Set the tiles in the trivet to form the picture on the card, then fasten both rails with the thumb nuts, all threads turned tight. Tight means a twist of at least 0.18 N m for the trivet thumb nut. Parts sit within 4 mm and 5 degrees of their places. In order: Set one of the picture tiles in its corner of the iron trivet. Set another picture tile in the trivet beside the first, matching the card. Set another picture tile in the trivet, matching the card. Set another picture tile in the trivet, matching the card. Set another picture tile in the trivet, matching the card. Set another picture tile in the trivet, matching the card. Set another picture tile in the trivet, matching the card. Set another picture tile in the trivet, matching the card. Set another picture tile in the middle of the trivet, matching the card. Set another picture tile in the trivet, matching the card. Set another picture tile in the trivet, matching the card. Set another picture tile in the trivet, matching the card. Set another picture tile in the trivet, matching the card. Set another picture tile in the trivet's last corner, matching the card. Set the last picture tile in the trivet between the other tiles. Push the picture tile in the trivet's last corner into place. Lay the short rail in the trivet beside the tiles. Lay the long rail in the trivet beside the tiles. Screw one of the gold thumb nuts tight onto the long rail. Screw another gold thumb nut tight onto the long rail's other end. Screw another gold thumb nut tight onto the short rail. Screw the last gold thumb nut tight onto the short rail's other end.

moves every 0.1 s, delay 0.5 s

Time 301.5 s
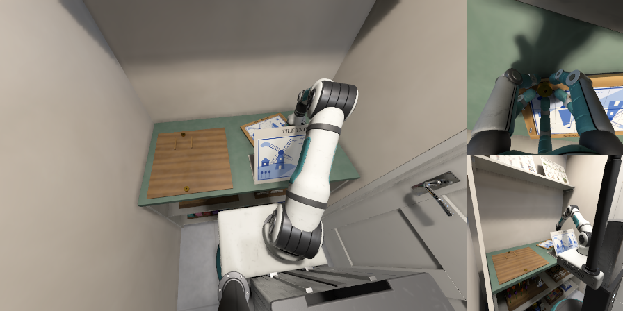C556 R593682421500600500407500537035t500474646i524492647m515520647r485521646l476492647e567564339 E492556

R500499499500450500500
R500499499501461500500t500504500i495501500m497496500r503496500l505502500
R500499500501476500500t500504500i494501500m497496500r503496500l505502500
R500499499500489500500t500504500i494501500m497496500r503496500l505502500
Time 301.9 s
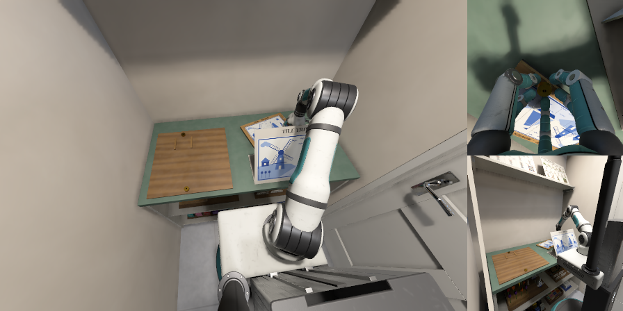C556 R593682421500600500408500461035t500474646i524492647m515520647r485521646l476492647e567564339 E492556

Rt500504500i499500499m497496500r502498500l501500499
Rt500501499i495501497m498497498r502497498l505502497
Rt500506496i488504493m494492494r507492494l512504493
Rt500511493i481506489m490487490r511486490l518506490
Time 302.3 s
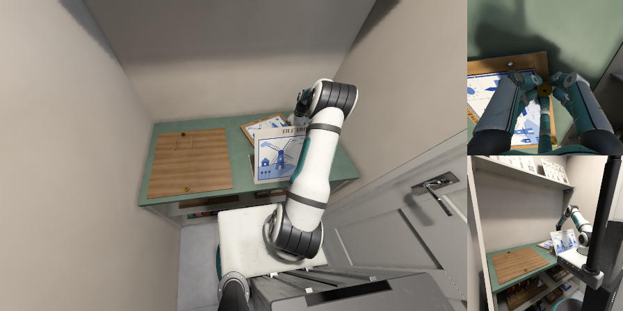C556 R593682421500600500450500413026t500479646i520494647m512517647r487517647l480494647e567564339 E492556

Rt500513494i480506489m489486490r511485490l519507489
R500498499500506500500t500512494i480506489m490486490r511486490
R500498500500521500500
R500498500500536500500l519505489
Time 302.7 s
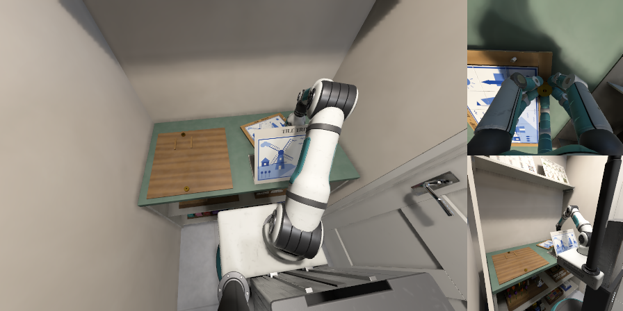C556 R593682421500600500455500411022t500480647i519494647m511514647r488515647l481494647e567564339 E492556

R500498499500546500500m489487490l519504489
R500498499500550499500
R500498499500551499500
R500498499501551500500
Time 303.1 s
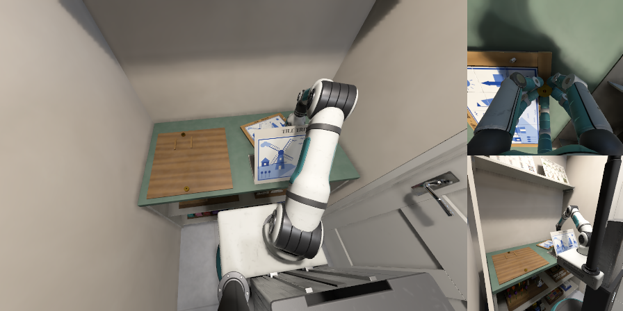C556 R593682421500600500448500414020t500482646i518494647m511513646r489514646l482495646e567564339 E492556

R500498499501552500500l519503489
R500498499500552500500
R500498499500551500500
R500498499500551500500
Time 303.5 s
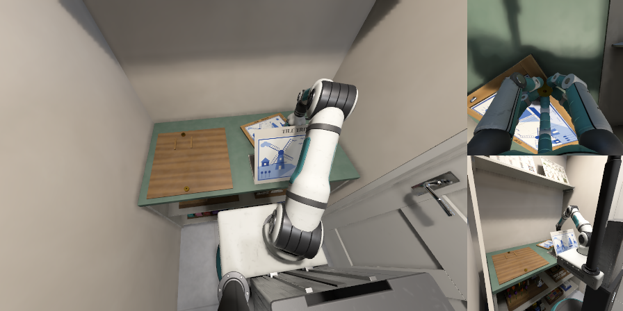C556 R593682421500600500406500467020t500482646i518494647m511513646r489515646l482495646e567564339 E492556

R500498499500552500500
R500498499500552500500
R500498499500551500500i481507489m488487490l519502490
R500498499500551500500
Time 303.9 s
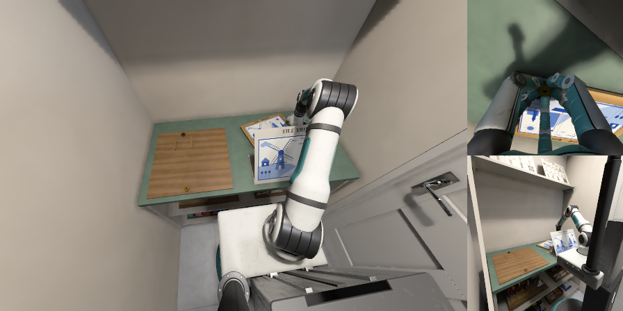C556 R593682421500600500410500543020t500482646i518494647m511514646r489515646l483495646e567564339 E492556

R500498499501552500500
R500498499501552500500
R500498499500551500500
R500499499500551500500
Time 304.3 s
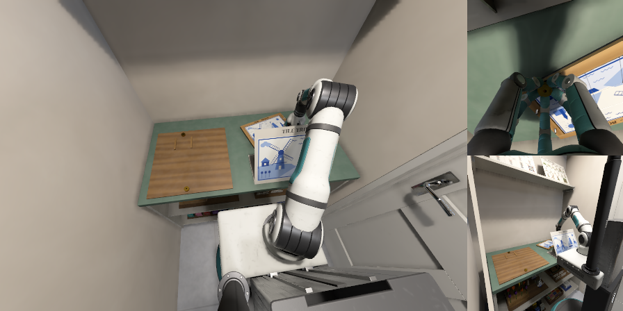C556 R593682421500600500466500594020t500482646i518494647m511514646r489515646l483495646e567564339 E492556

R500499499500552500500
R500498498500552500500
R500498499500551500500
R500499499501551500500
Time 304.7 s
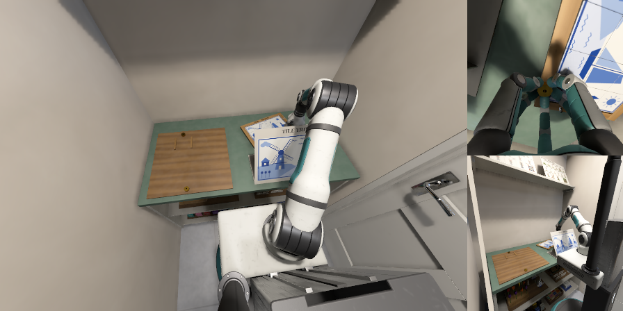C556 R593682421500600500542500591020t500482646i518495647m510514646r489514646l483494647e567564339 E492556

R499499499501552500500
R499498499500552500500
R499499499500551500500
R499499499500551500500
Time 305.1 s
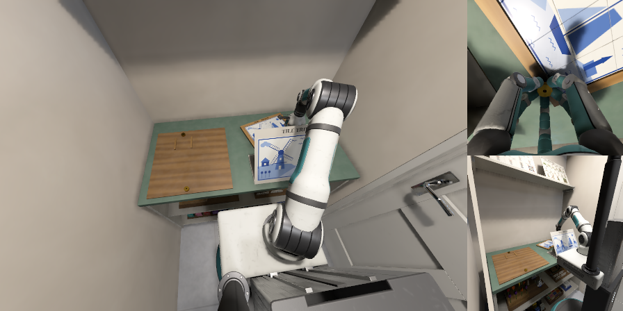C556 R593682421500600500594500535020t500482646i518495647m510514646r489514646l483494647e567564339 E492556

R499498499500552500500
R500499499500552500500
R500499499500551500500m490486490r512487490
R499498499500551500500t500510495i482505490m491488492r511488492l518503491
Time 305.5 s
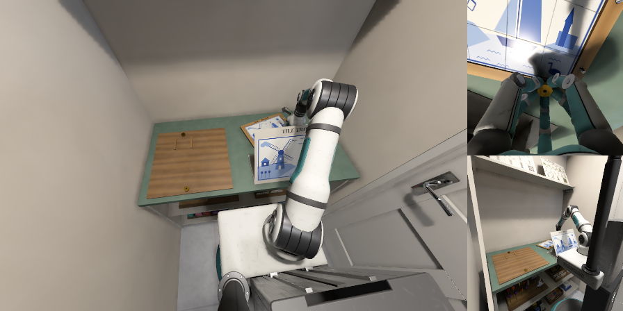C556 R593682421500600500591500459020t500482646i518495647m510514646r489514646l483494647e567564339 E492556

R499499499500540500500t500505497i492502496m496494496r505495496l508501496
R500499500500524500500t500499500i500501500m499500500r499500500l500499500
R500498499500500500500i501500500m500501500r499500500l499500500
R500498499500476500500t500499500r499500500l499499500
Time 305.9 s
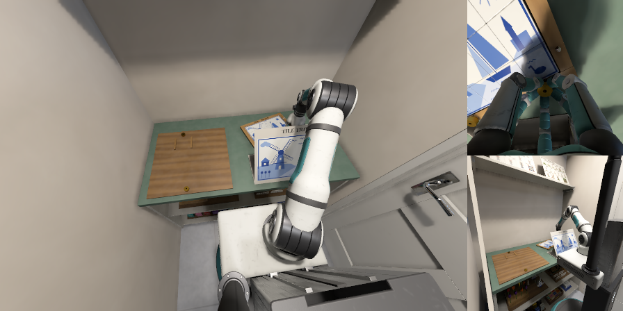C556 R593682421500600500537500407020t500482646i518495647m510514646r489514646l483494647e567564339 E492556

R500499499500460500500i500500499m500500499
R499499499500452500500t500498499i501499499m501501499r499501499l498499499
R499499499501449500500t500495499i505498499m504504499r498504499l495499499
R500499499501449500500t500494500i505498500m505505500l495499500
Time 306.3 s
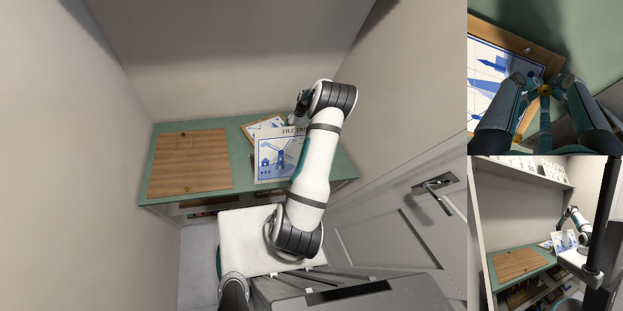C556 R593682421500600500489500401023t500481646i519494647m511515647r488516647l481494647e567564339 E492556

R500499499500449500500t500497501r498504501
R500499499500449500500m501502501
R500499499500448500500r500501501
R500499499500448500500
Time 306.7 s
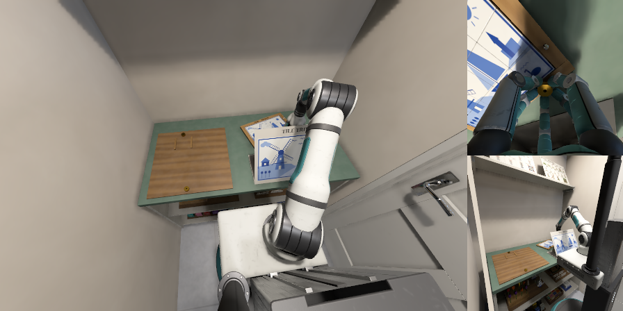C556 R593682421500600500548500412026t500479646i520494647m512517646r487516646l480493647e567564339 E492556

R500499500500449500500
R500499499500449500500
R500499499500449500500
R500499499500449500500
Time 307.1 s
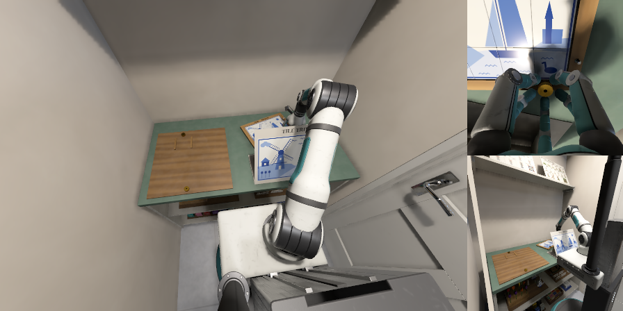C556 R593682421500600500596500471036t500474646i524493647m516521647r485520647l476492647e567564339 E492556

R500499499500448500500
R500499499500448500500
R500498499500449500500
R500499499500449500500
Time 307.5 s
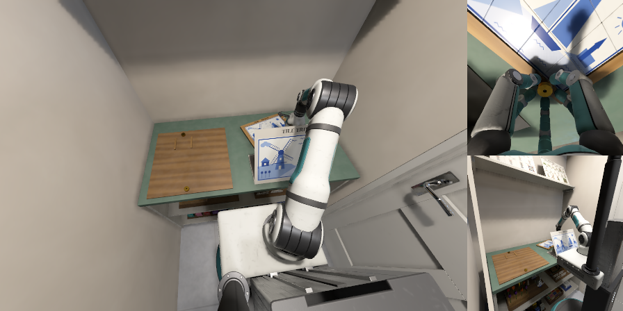C556 R593682421500600500588500547035t500475646i524493647m515521647r485520647l476492647e567564339 E492556

R500499499500449500500
R500499499500448500500
R500499499500448500500
R500499499500449500500
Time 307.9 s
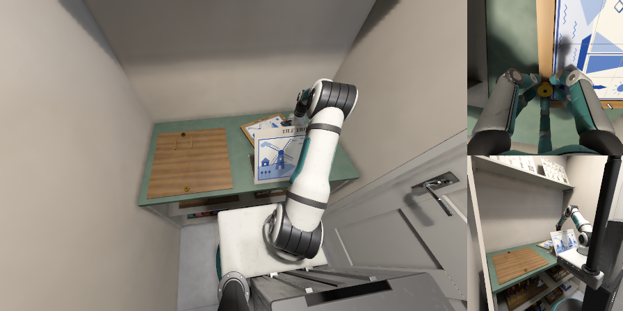C556 R593682421500600500530500595035t500475646i524493647m515521647r485520647l476492647e567564339 E492556

R500499499500449500500
R500499499500449500500
R500499499500449500500
R499499499500448500500
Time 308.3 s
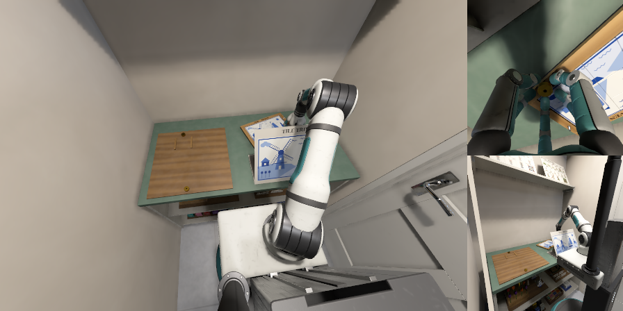C556 R593682421500600500454500589035t500475646i524493647m515521647r485520647l476492647e567564339 E492556

R499499499501448500500
R500499499501449500500
R500499499500449500500t500502500i497501500m498497500r502497500l503501500
R500499500500449500500t500505500i495501500m497495500r503496500l505502500
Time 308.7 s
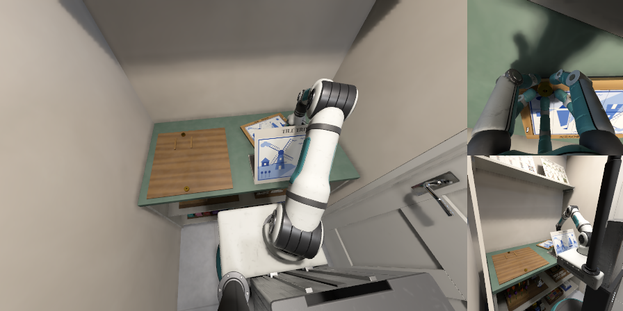C556 R593682421500600500405500531035t500475646i524493647m515521647r485520647l476492647e567564339 E492556

R500499500500452500500i495501500r503496500l505502500
R500499499500466500500t500505501i494501500m497495500r504495500l506502500
R500499498500481500500t500505501i494502500m496495500r504495500l506502500
R500499499501492500500t500501500i494502500m499499500r502497500l506502500
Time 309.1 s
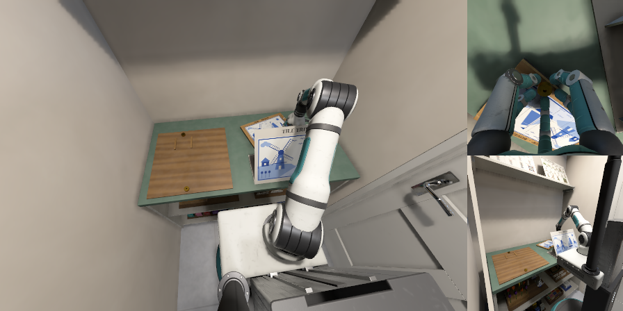C556 R593682421500600500410500456035t500475646i524493647m515521647r485520647l476492647e567564339 E492556

R500499499t500504497i495502497m497495497r504496497l505502497
R500500499500500500500t500509495i489503493m493489493r508490493l512504493
Rt500514493i482505489m489484489r512485489l518506488
R500499499500503500500t500514493i482505489m489483489r512484488l518507488
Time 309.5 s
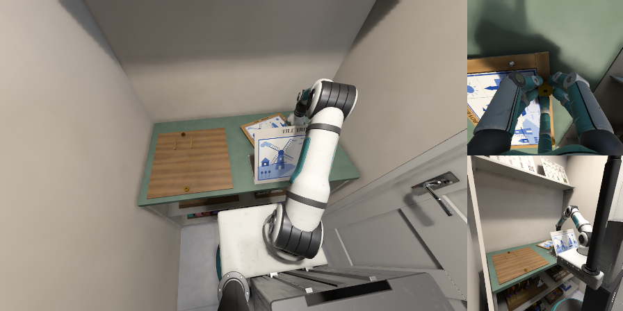C556 R593682421500600500451500413025t500480647i519494647m512516647r488516647l481494647e567564339 E492556

R500499499500518500500m490483489
R500499499500534500500
R500499499500544500500i482506489r510484489
R500499499500549500500
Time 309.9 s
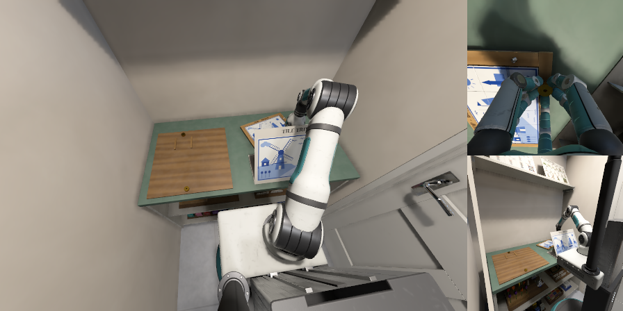C556 R593682421500600500455500411022t500481647i518495647m511516647r489515647l483494647e567564339 E492556

R500499499500551500500
R500499499500552500500
R500499499500552500500
R500499499500551500500
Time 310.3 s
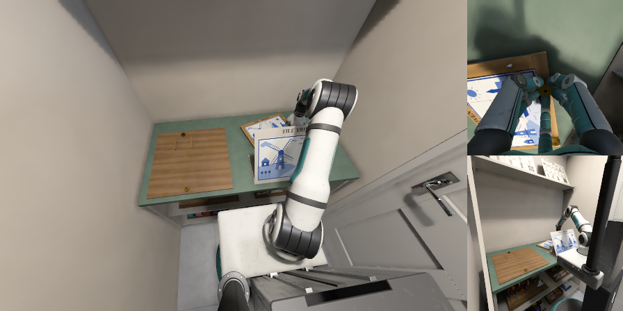C556 R593682421500600500427500432021t500482647i517494647m511515647r490515647l484495646e567564339 E492556

R500499499500551500500i482507489r509483490l517505490
R500499499500551500500
R500499499500552500500
R500499499500552500500
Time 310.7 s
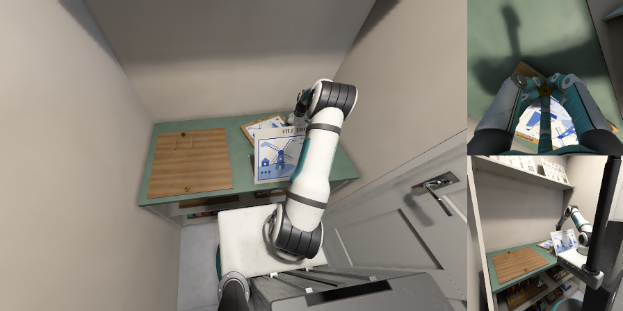C556 R593682421500600500400500502021t500482647i517494647m511515647r490515647l484495646e567564339 E492556

R499499499500551500500
R499499499500551500500
R500499499500552500500
R500499499500552500500m491483489r509484489l517507490
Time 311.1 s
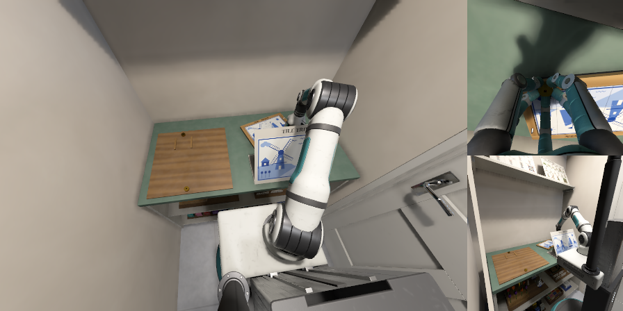C556 R593682421500600500430500571021t500482647i517494647m511515647r490515647l484495646e567565339 E492556

R499499499500551500500
R499499499500551500500
R500499499500552500500
R500499500501552499500
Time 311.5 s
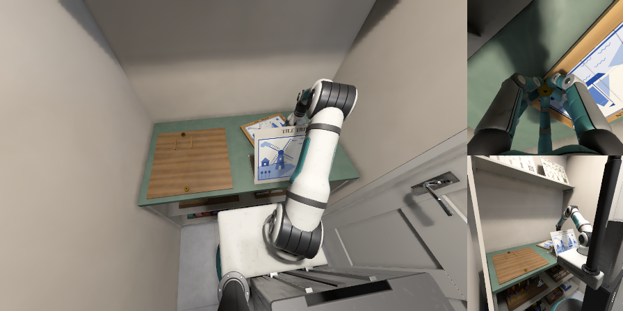C556 R593682421500600500500500600021t500482647i517494647m510515647r490514647l484494646e567565339 E492556

R500499500501551499500
R500499500500551500500
R500499500500552500500
R500499500500552500500
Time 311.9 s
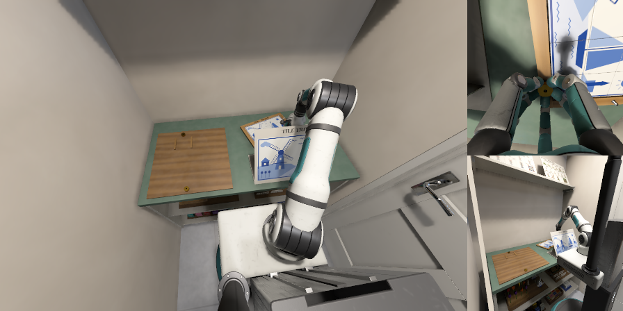C556 R593682421500600499570501571021t500482647i517494647m511515647r490514647l483495647e567565339 E492556

R500499500501551500500
R500499500501551500500
R500499499500552500500
R500499500500552500500
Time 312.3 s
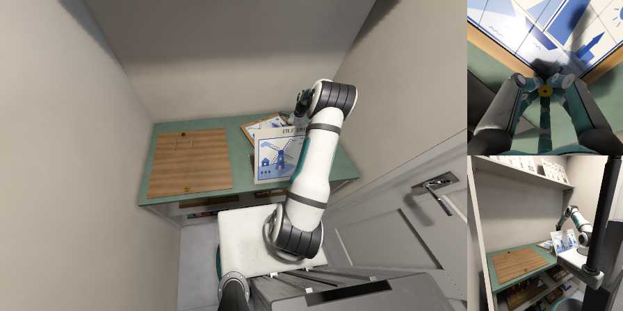C556 R593682421500600499600500501021t500481647i517494647m511515646r490514647l483495647e567565339 E492556

R500499500500551499500
R500499499500551499500
R500499499500543500500t500507497i491503495m496491495r504491495l509504495
R500499499500528500500t500501500i499500500m499500500r500500501l501500500
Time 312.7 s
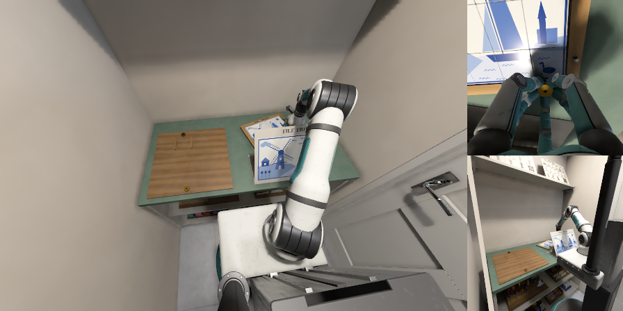C556 R593682421500600500572500431021t500482647i517494647m511515646r490515647l483495647e567565339 E492556

R500499499500506500500t500499500i501500500m500501500r500501500l499500500
R500499499500481500500
R500499499500463500500t500499499i500500499m500500499r499500499l499500499
R500499499500453500500i501499499m501500499r499501499
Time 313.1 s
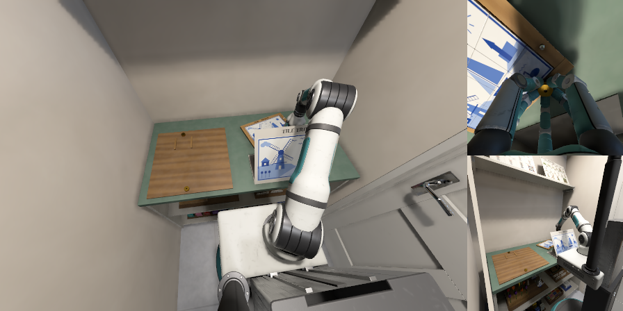C556 R593682421500600500504500400021t500481647i517494647m511515647r490515647l483495647e567565339 E492556

R500499499500449500500t500495499i505498499m504503499r497504499l495499499
R500499499500448500500t500495500i506497500m505504500l493498500
R500499499500448500500i505498500m503503500l494498500
R500499499500448500500i502499500l497499500
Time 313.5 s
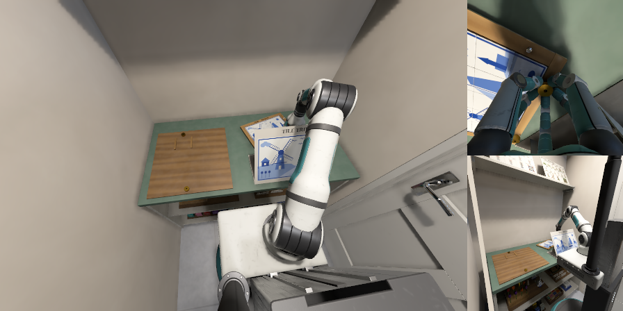C556 R593682421500600500509500400025t500480647i519494647m511517647r489516647l482494647e567565339 E492556

R500499499500448500500
R500499499500448501500l501500500
R500498499500448501500
R500499499500448500500
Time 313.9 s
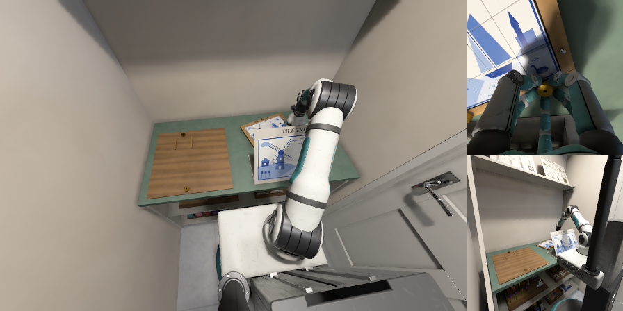C556 R593682421500600500575499434033t500475646i523492646m515520646r486519646l477493646e567564339 E492556

R500499499500448500500
R500499499500448500500
R500499500500448500500
R500499499500448500500
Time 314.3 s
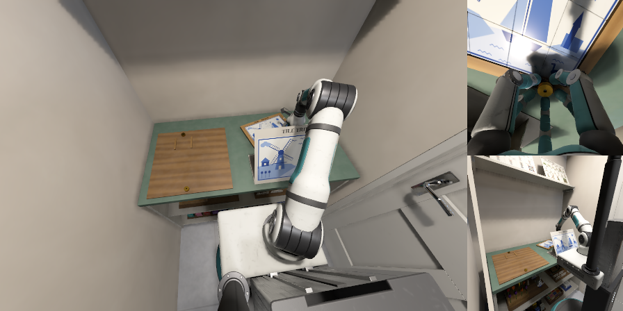C556 R593682421500600500600500507035t500475646i525492646m515521646r485520646l475492646e567564339 E492556

R500499499500448500500
R500499499500448500500
R500499499500448500500
R500499499500448500500t500504500i497501500m498497500r502497500l504501500
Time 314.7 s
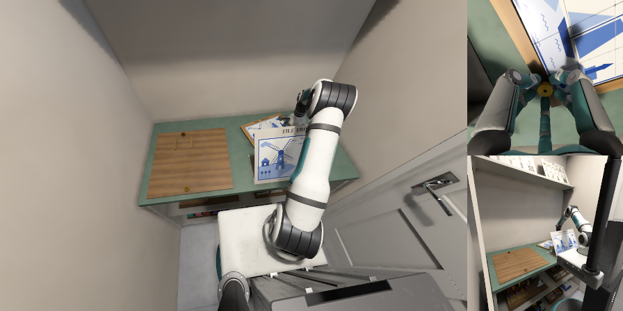C556 R593682421500600500565500576035t500475646i525492646m515521646r485520646l476492646e567564339 E492556

R500499499500448500500t500505500i496501500m497497500
R500499499500458500500m497497500r502497500l505502500
R500499499500474500500t500505500i496502500m497496500r502496500l505502500
R500499499500487500500t500505500i496502500m498496500r502497500l505502500
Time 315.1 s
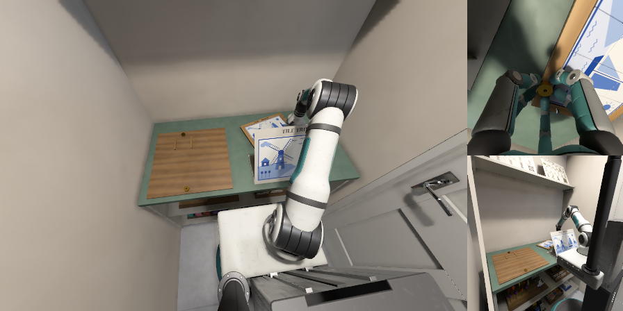C556 R593682421500600500492500600035t500475646i525492646m515521646r485520646l476492646e567564339 E492556

Rt500501500i496502500m498496500r503496500l505502500
R499499499500499500500t500499500i496501501m501500500r500501500l501500500
Rt500503499i498500500m498497499r502498499l503501499
Rt500509496i492503495m494492495r506493495l510503494
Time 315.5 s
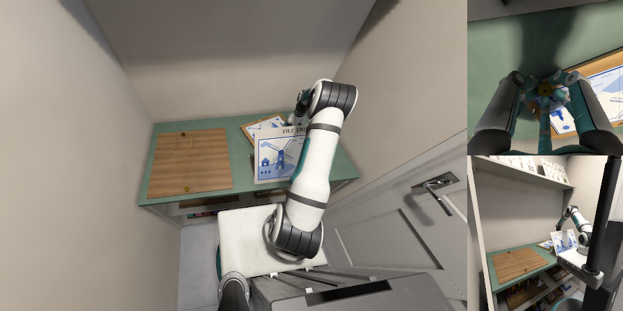C556 R593682421500600500432500573027t500479646i521493646m513518646r487517646l480493647e567564339 E492556

R500500499500510500500t500514493i486505491m490486491r510487491l517506490
R500500500500526500500t500515492i483506489m489484489r511484489l519507488
R499499500500539500500i484506490
R499499500501547500500l518505489
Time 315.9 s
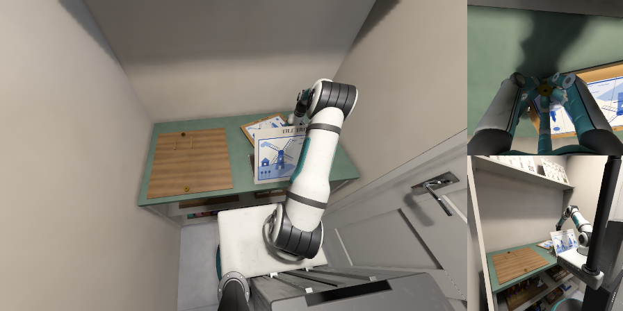C556 R593682421500600500426500567025t500480647i518494648m512517647r488517647l482494648e567564339 E492556

R500499500501551500500m489486490r509484490
R500499500500552500500r508484491
R500499500500552500500
R500499500500552500500i485508491l519504490
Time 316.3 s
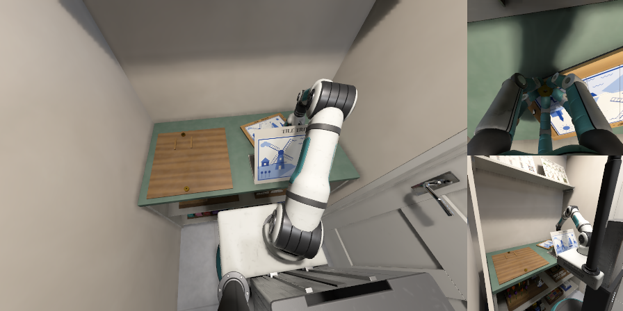C556 R593682421500600499453501588021t500482647i517493646m511515646r490516646l483495646e567565339 E492556

R500499500501553500500
R500499500501553500500
R500499499500552500500
R500499499500552500500
